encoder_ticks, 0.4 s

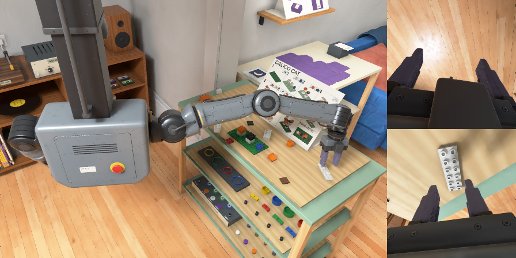R joints 157 73 81 35 52 64 -42, 23 -903 854, -19 1 -98, -4 -100 -1, 44. L joints 19 -3 -8 82 0 -101 8, 533 176 602, 0 0 -100, 0 -100 0, 94. Torso joints 240. Base. Camera -819 -205 1755, 77 -11 -62, -12 -99 2
3835,2879,2975,2449,2636,2779,1570,44,2260,2018,1960,2983,2052,898,2137,94,240,0,0,2048

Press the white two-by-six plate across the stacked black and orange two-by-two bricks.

3828,2886,2977,2443,2630,2771,1567,44,2260,2019,1960,2983,2052,898,2138,94,240,0,0,2048
